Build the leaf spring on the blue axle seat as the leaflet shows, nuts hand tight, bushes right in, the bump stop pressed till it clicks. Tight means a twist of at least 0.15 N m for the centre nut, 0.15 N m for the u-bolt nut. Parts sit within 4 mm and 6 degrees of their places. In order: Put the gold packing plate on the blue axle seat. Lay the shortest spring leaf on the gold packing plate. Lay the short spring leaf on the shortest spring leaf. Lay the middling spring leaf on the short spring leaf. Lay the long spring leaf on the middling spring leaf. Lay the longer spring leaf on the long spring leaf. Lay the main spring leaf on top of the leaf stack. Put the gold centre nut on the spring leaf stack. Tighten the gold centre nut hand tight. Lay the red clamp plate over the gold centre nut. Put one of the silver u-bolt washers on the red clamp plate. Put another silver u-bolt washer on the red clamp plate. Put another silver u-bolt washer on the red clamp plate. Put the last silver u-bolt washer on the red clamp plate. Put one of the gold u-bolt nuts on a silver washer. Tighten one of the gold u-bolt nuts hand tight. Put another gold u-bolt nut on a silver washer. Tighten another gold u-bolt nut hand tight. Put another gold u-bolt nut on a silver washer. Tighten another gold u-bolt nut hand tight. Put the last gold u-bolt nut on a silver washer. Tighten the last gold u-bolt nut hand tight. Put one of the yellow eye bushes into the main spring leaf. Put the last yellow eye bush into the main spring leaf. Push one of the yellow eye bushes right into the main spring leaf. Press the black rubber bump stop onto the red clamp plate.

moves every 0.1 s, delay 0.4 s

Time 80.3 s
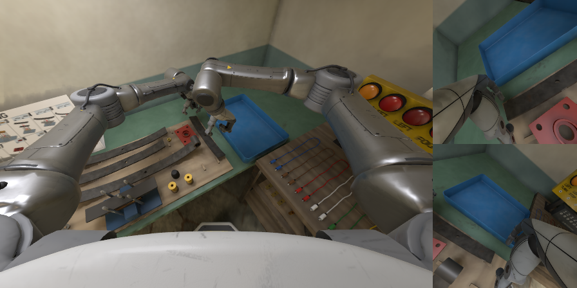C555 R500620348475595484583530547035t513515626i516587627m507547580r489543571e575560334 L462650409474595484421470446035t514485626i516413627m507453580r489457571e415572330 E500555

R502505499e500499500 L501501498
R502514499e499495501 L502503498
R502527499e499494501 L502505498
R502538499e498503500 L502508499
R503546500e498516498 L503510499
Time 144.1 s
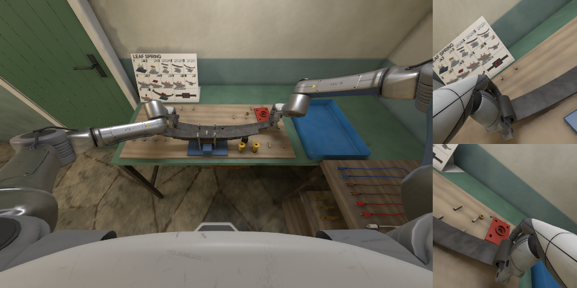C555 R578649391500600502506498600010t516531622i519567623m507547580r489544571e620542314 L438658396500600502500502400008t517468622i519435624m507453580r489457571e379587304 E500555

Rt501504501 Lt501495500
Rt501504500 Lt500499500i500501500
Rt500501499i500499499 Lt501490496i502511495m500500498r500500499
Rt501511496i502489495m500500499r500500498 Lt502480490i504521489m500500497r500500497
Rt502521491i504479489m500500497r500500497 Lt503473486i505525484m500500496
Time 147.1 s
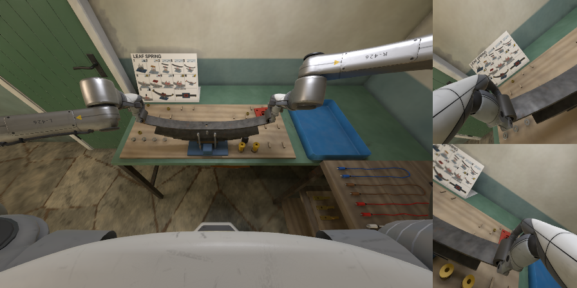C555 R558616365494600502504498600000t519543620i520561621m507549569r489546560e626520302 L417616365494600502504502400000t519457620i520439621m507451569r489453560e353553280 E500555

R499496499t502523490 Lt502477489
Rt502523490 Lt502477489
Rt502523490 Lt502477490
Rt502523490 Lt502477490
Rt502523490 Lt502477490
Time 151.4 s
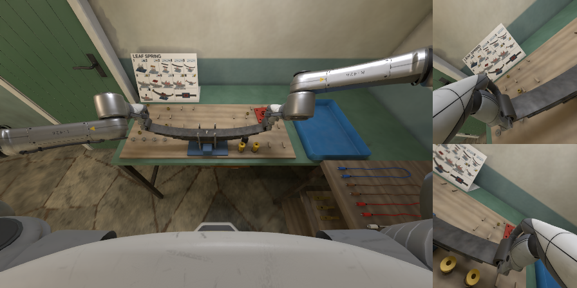C555 R558628365494600500504501600000t519543620i520560621m507549569r489546560e624527307 L417628365493600500504500400000t519457620i520439621m507451569r489453560e354561282 E500555

Rt500500499i500500499 Lt500500499i500501499m500500501
Rm500500501 Li500500499m499500500
Rt499496500i500504500r500500501 Lt499505500i500497499
Rt498489501i499510501m499500505r500498505 Lt498512501i499491500m499501505r500502505
Rt497484502i498515501m499499506r500497507 Lt497517502i498485501m499500506
Rt498486502i498514501m499499512r500497507 Lt497515501i497486501m500501510r500501506
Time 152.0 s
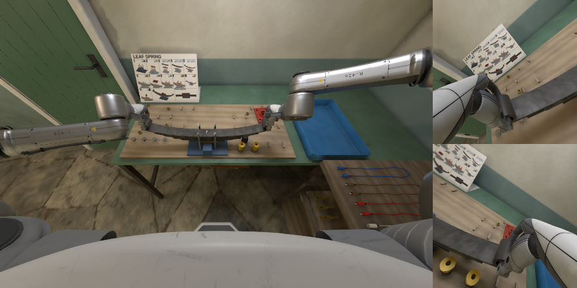C555 R558629366493600500504500600000t518540620i520563622m508549568r489546560e624528308 L417629366493600501504501400000t518459620i519436622m508451569r489453560e354561283 E500555

Rt498488502i498511502m499500510r500499506 Lt498512502i498489503m500500508r500501506
Rt498490505i499509505m499501510 L500503499t498510505i499491506m500500507r500501505
Rt498489505i499508506m499501508r500501503 Lt498509506i500493506m499500507r500501504
Rt498493504 Lt498507504m499500507
Rt499496502m500502506r500500501 Lt499505502i500499501
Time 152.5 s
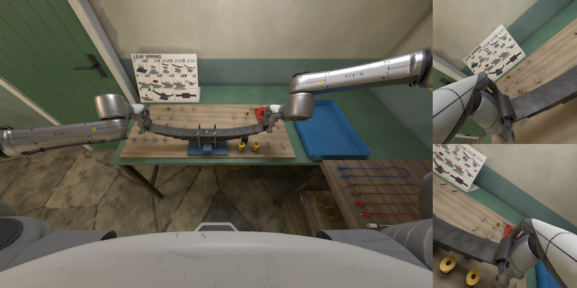C555 R558629366493600501504500600025t515522622i517581623m507547578r489543569e624528308 L417628366493600501504501400027t515479622i517418624m507453578r489455567e354561283 E500555

hold
Rt500501500 Lt500499500
hold
R500501499m501502504 L500499499m501498504
R500496499m501502503 L500489499m501498503
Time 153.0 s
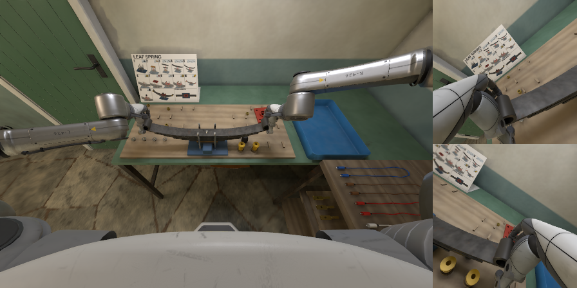C555 R558628366493600501504500600039t513512628i516589629m506546581r489543572e624528308 L417628366493600501503501400040t513489628i516411629m506454582r489456571e354561283 E500555

R500491498 L500478499t501496496i500504496m500499498
R500487497m500501501 L500470498t502493494i500507494m500500496
R502484496m500499497 L498472505500498500500t502490495i500509495m500501496
R504483496500499500500m500498496 L495481520501494500500t502491498i501509498
R507485495500497500500 L493493536501491499500i500503500e513503524
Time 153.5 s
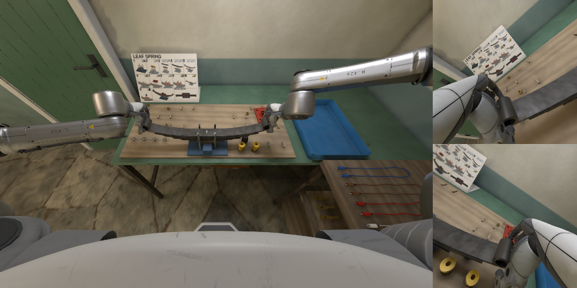C555 R558627365494600500504500600039t513513628i516589629m507548585r489543572e625526307 L417624366493600500503500400037t513486627i516413628m507452584r489456571e354558282 E500555

R510487494500496499500i500499500m500499498 L491502546501489499500t501496500i501504500
R514488491500495499500 L490506550502488499500t500497500i500503500
R517488488500493499500 L490508550502488499500t499501501i501508498m500500499r500500499
R520488486500492499500 L490508548503488499500t500500499i500501500m500499500r500501500
R521488484500492499500e515490474 L490507548503487499500t500499499
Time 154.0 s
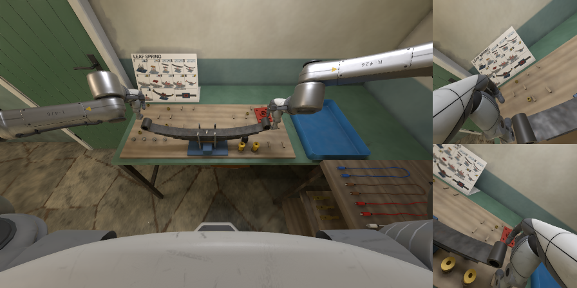C555 R560619364494600500500500600038t513513628i516589629m507547581r489543572e628522302 L414617379495600500515501401020t516475622i517423624m507453580r489456571e358557290 E500555

R522488484500491499500e515490472 L489508549503487499500m500500501r500500501
R522488485500491499500e515493471 L489508550503488499500
R522488486500491499500e514495471 L490515546503488500500
R521488486500492499500e513496471 L492524540503490500500
R520489486500492499500e511498473 L494536528503493500500
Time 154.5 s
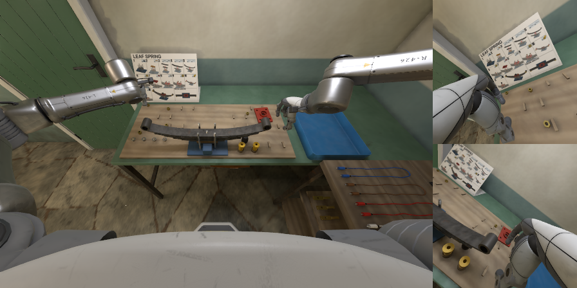C555 R570613357497600500486499599038t513513628i516589629m507547580r489543572e636517288 L409621406498600501536502407018t516473622i517426624m507453580r489457571e370565305 E500555

R517490487500493499500 L496545514502496501500
R515491488500494499500 L498549503
R512492490500495499500 L499547499e516524501
R510494492500496499500 L499539498
R507496494500496500500 L499529498
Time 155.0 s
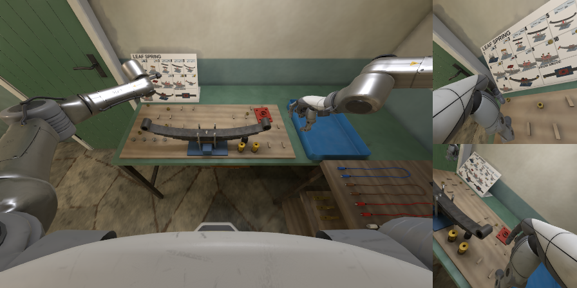C555 R581608350499600501472499596038t513513628i516589629m507547580r489543572e643515271 L405636424498600503550503413017t516473622i517426624m507453580r489457572e386574316 E500555

R504497496 L500519498
hold
R500499498
hold
hold
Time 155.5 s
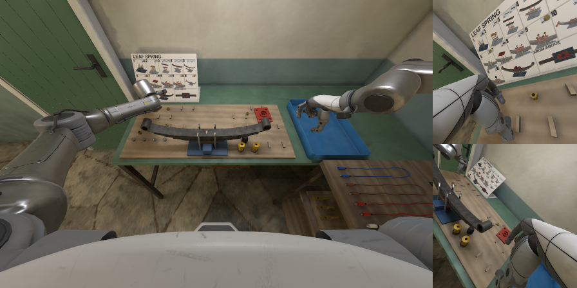C555 R586605347500600501465499594038t513513628i516589629m507547580r489543572e645516263 L405654424498600503550504414017t516473622i517426624m507453580r489457572e392583316 E500555

B503503500
B511511499
B521523498
B530533498
B537540498
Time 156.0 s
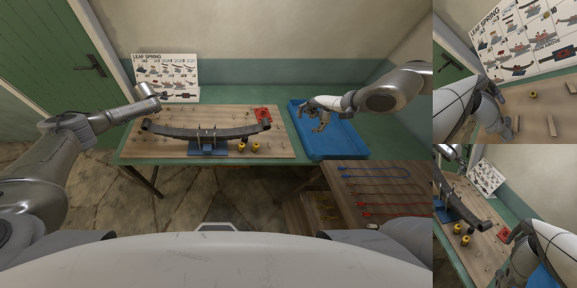C555 R586605347499600501465499594038t513513628i516589629m507547580r489543572e645516263 L405654424497600504550505414017t516473622i517426624m507453580r489457572e391584316 E500555

B539541498
B536538497
B529531498
B519521499
hold
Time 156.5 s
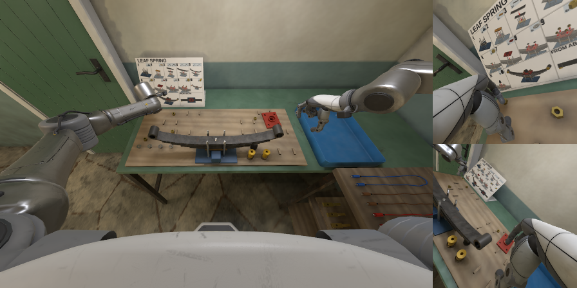C555 R586605347500600501465499594038t513513628i516589629m507547580r489543572e646516263 L405655424498600504550504414017t516473622i517426624m507453580r489457572e393584316 E500555

hold
hold
L501499499
hold
hold
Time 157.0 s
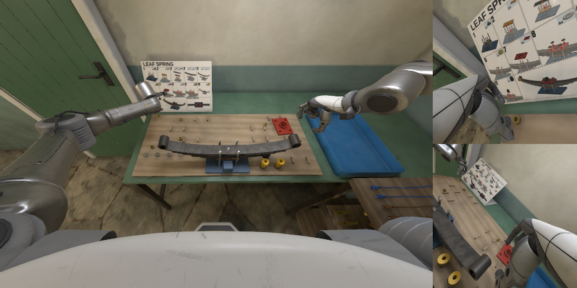C555 R587604346500600501465499594038t513513628i516589629m507547580r489543572e647516261 L405654423498600504550505414017t516473622i517426624m507453580r489457572e392583315 E500555

hold
hold
hold
hold
hold
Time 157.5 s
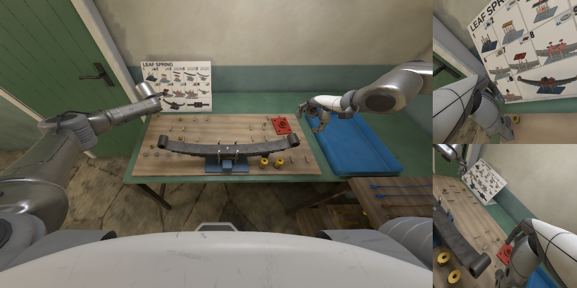C555 R586605347500600501465499594038t513513628i516589629m507547580r489543572e646516262 L405655424498600504550504414017t516473622i517426624m507453580r489457572e392584316 E500555

L499505499
L498510499
L498515498
L498518498
L498517498500499500500
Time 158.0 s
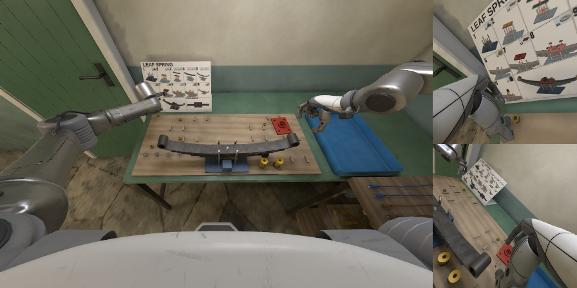C555 R586605347500600501465499594038t513513628i516589629m507547580r489543572e646516263 L405655424498600504550505414017t516473622i517426624m507453580r489457572e392584316 E500555

L498513498
L499506498
hold
hold
hold
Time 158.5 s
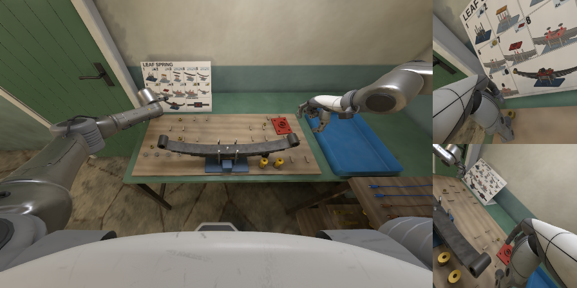C555 R586605347500600501465499594038t513513628i516589629m507547580r489543572e646516263 L404663424498600503551504414017t516473622i517426624m507453580r489457572e396589316 E500555

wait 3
L499505498
L499510497500500499500
L500513497
L499510498
L500506499
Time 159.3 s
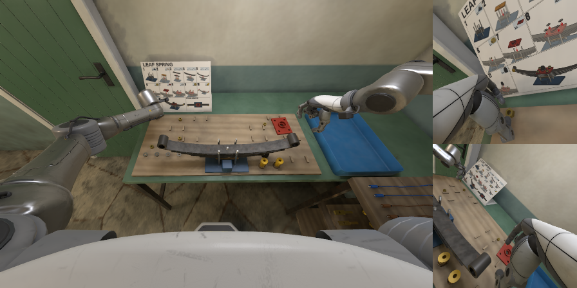C555 R586605347500600501465499594038t513513628i516589629m507547580r489543572e646516263 L404665424498600504551504414017t516473622i517426624m507453580r489457572e396589316 E500555

hold
Lt500499501
Li500502500
Lt501496501i501505500
Li501505500
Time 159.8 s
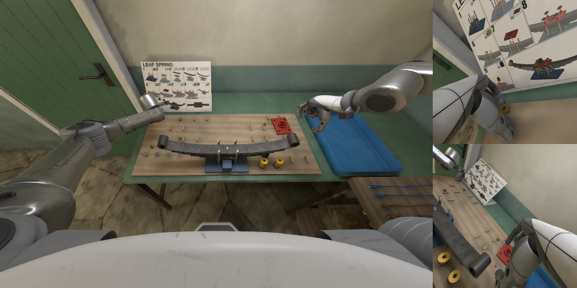C555 R586605347500600501465499594038t513513628i516589629m507547580r489543572e645516263 L404669423498600503551504414017t516473621i517426624m507453580r489457572e399592316 E500555

Lt501495500i501505500
Lt501495500i500505500
Li500505500
Lt500496500i500505500
Lt500499500i500501500
Lt500495499i501505498m500500498r500500498
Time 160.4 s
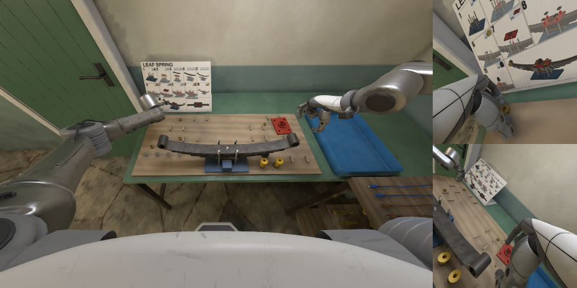C555 R586605347500600501465499594038t513513628i516589629m507547580r489543572e645516263 L404669423498600503551504414008t517467622i518432624m507453580r489457572e399592316 E500555

Lt501492497i502508496m500500496r500500497
Lt501491497i502509496r500500497
Lt501490497i502509496m500500497r500500497
Lt501491498i501509497m500500497r500500497
Lt501491498m500500497r500500497
L500498498t501491498m500500497r500500497
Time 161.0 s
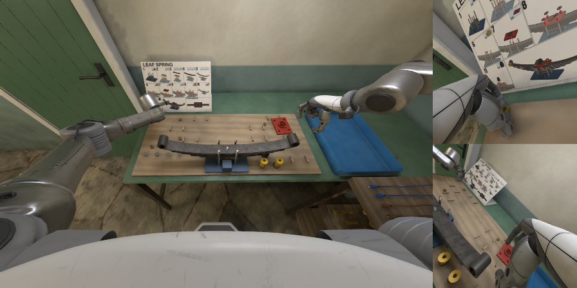C555 R586605347500600501465499594038t513513628i516589629m507547580r489543572e645516263 L404669423498600504551504414005t517465622i519435623m507453577r489456569e399592316 E500555

L501493497t501491497i501509496m500500497r500499497
L504487495500501500500
L512484489501502500500t501491497m500500497r500499497e486492496
L521484482500503500500
L530485475500504500500
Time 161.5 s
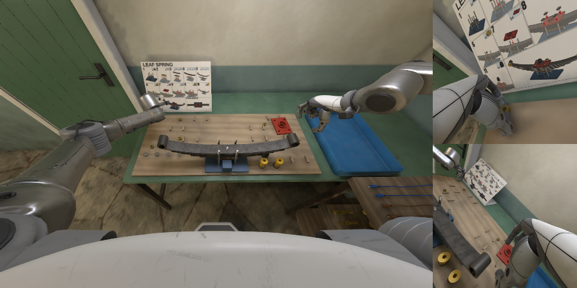C555 R586605347500600501465499594038t513513628i516589629m507547580r489543572e645516263 L404669423498600503551504414004t517465622i519435624m507453572r489456564e398592315 E500555

L535485471500505500500t501491497m500499498r500499499
L537486470499505499500
L538485471499505499500e492496496
L538485470499505500500
L538485470499505500500
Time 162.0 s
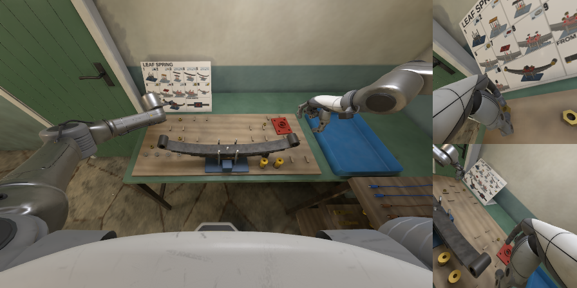C555 R586605347500600501465499594038t513513628i516589629m507547580r489543572e646516263 L416661413498600505546506411005t517465622i518435623m507453569r489455561e388589311 E500555

L538485470499505499500
L538485470499506499500
L538485470499506500500e504498504
L538485470499505500500e506498506
L538485470499505500500e509500507
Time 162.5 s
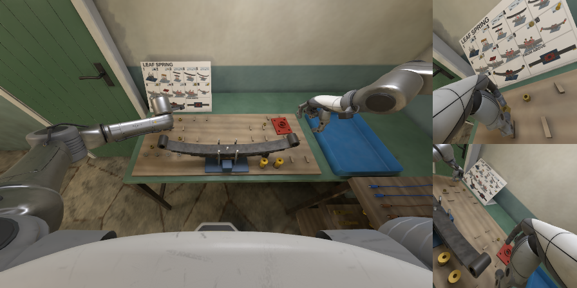C555 R586605347500600501465499594038t513513628i516589629m507547580r489543572e645516263 L436653398499600505538505407005t517465622i518435623m507452568r489454561e384588308 E500555

L538485470499505500500
L538484470499505500500
L538485470499505500500
L538485470499505500500e517502511
L539485470499505500500e519501512
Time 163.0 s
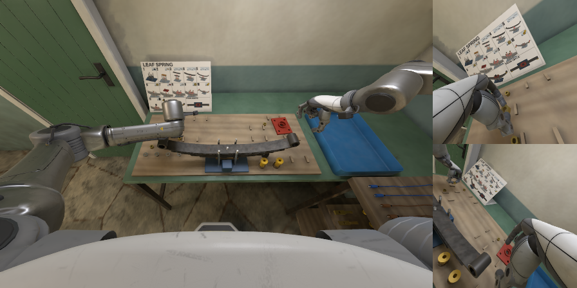C555 R586605347500600501465499594038t513513628i516589629m507547580r489543572e645516263 L456645383499600505529505404005t517465622i518435623m507452568r489454561e387589310 E500555

L538485470499505500500
L538485470499505500500t501491497m500499500r500499499
L538484470499506500500t501491497
L538484471500506500500t501491497e528502513
L537485471500505500500t501491497e530502513
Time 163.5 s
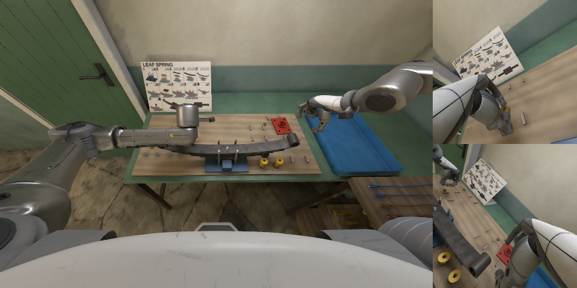C555 R586605347500600501465499594038t513513628i516589629m507547580r489543572e645516263 L476638368499600505520505402005t517465622i518435623m507452568r489454561e395591315 E500555

L537485470499505500500t501491497e533502512
L537485470499505500500t501491497e535503511
L537488470500505500500t501491497e537503509
L532502474500504500500t500491497e532508504
L524515480499503500500t500491497e523511499
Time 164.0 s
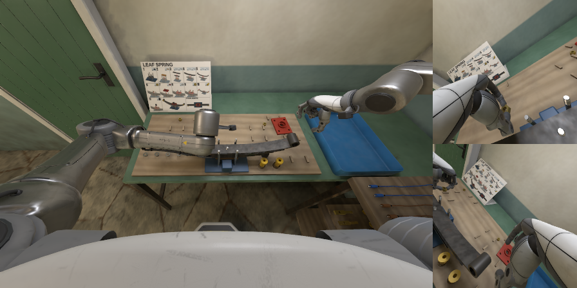C555 R586605347500600501465499594038t513513628i516589629m507547580r489543572e645516263 L496630353500600505511505401005t517465622i518435623m507451568r489453560e410593321 E500555

L513522488499502500500t500491497
L504520495t500491497
L500512498t500491497
Lt500491497
Lt500491497
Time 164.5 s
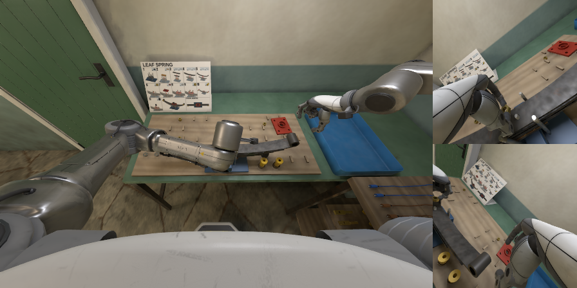C555 R586605347499600501465499594038t513513628i516589629m507547580r489543572e645516263 L510633342500600504504504400005t517465622i518435623m507451568r489453560e424597322 E500555

L499499499t500491497
Lt500491497
Lt500491497
Lt500491497
Lt500491497
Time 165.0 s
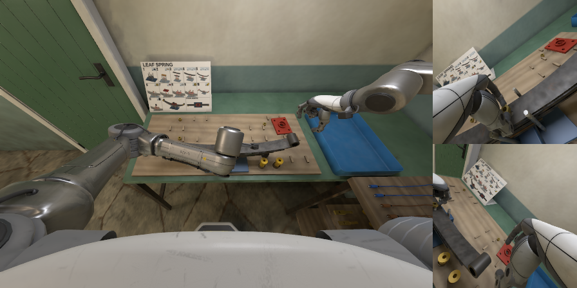C555 R586605347499600501465499594038t513513628i516589629m507547580r489543572e645516263 L511636341500600504504504400005t517465622i518435623m507451568r489453560e424599321 E500555

Lt500491497
Lt500491497
L499500499t500491497
L499504499t500491497
L499508499t500491497
L499509499t500491497
L499507499t500491497
L499504499t500491497
Lt500491497
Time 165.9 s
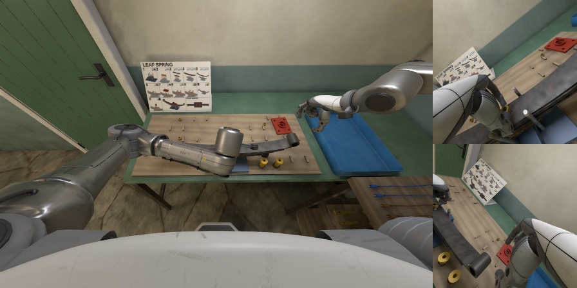C555 R586605347500600501465499594038t513513628i516589629m507547580r489543572e645516263 L511638341500600504504504400005t517465622i518435623m507451568r489453560e424599321 E500555

Lt500491497
Lt500491497
Lt500491497
Lt500491497
Lt500491497
Lt500491497
Lt500493498i501507497
Lt500498499i500502499
Lt500501500i500499500
hold
Lt500501500
Lt500501500i500499500
Lt500503500i500497500
Lt499506500i499494500m500501504r500501503
Lt499505500m500501506r500503506
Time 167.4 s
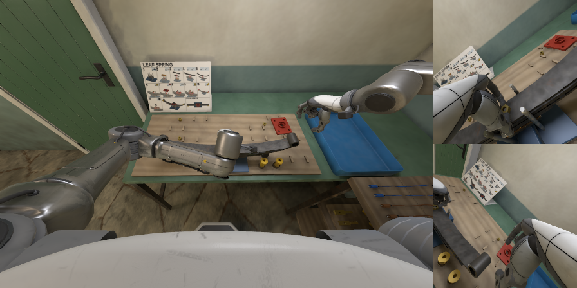C555 R586605347500600501465499594038t513513628i516589629m507547580r489543572e645516263 L511640341500600504504504400008t517466622i518432624m507451568r489453560e424600320 E500555

Lm500500506r500503508
Lm500500506r500502507
L500499499500500502500m500501506r500500505
L500498499500500505500r500500503
L500498499501500508500m500500503
L500499498501500510500e517492508
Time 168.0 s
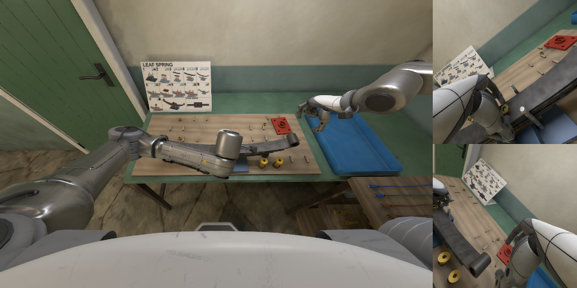C555 R586605347500600501465499594038t513513628i516589629m507547580r489543572e645516263 L511640341500600504504504400016t516472622i517426624m507452575r489457568e424600320 E500555

L500499498500500509500
L499498499500500507500
L494498499500500504500
L490499497
L490500492
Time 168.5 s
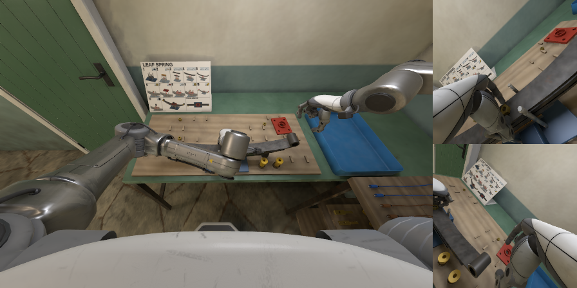C555 R586605347500600501465499594038t513513628i516589629m507547580r489543572e645516263 L511640341487599505503505400016t516472622i517426624m507453580r489457571e430598323 E500555

L495500487
L510499490
L524499497e526498503
L522499512e520491506
L508499522i501507498e504489506
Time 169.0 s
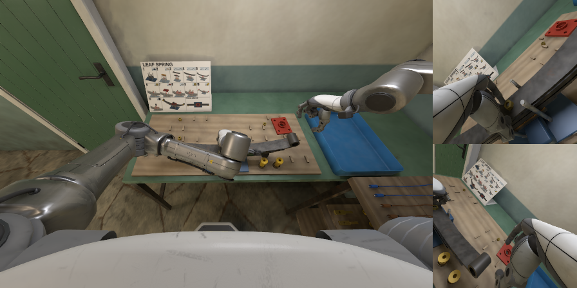C555 R586604347500600501465499594038t513513628i516589629m507547580r489543572e645516263 L508640339483598505503505400016t516472622i517426624m507453580r489457571e429598322 E500555

L485499518e483492503
L471499505i500501500e472497500
L475500488
L491500476t501495500
L514500480t500498500
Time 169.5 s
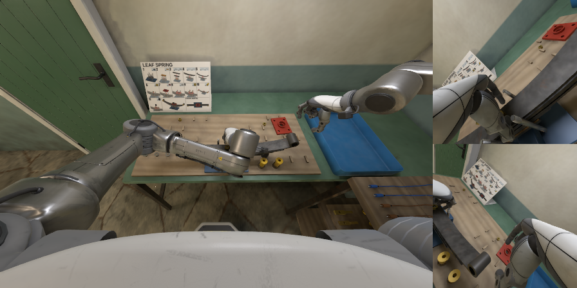C555 R586605347499600501465499594038t513513628i516589629m507547580r489543572e644516263 L512640344483598504503505400019t516475622i518427623m507453580r489457571e433596324 E500555

L527499493
L522499511e520493505
L507499522e503488507
L485499519
L471499505
